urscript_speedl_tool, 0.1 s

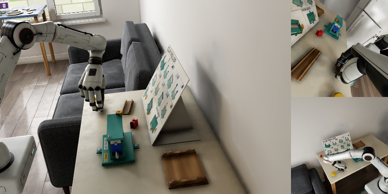R -269 703 1334, -1 100 -2, -16 -2 -99, 16, tips 21 48 176, 33 85 178, 9 85 177, -14 57 86, -30 57 77. Base. Camera 730, -3 45 89, 100 8 0

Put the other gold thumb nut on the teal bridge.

speedl(in_tool([0.029, 0.073, -0.126, -0.02, -0.02, -0.09]), a=5)
rq_move(253)
set_thumb([0.000, 0.000, 0.000])
set_index([0.000, 0.000, 0.000])
set_middle([0.000, 0.000, 0.000])
set_ring([0.000, 0.000, 0.000])
set_little([0.000, 0.000, 0.000])
set_base([0.000, 0.000, 0.00])
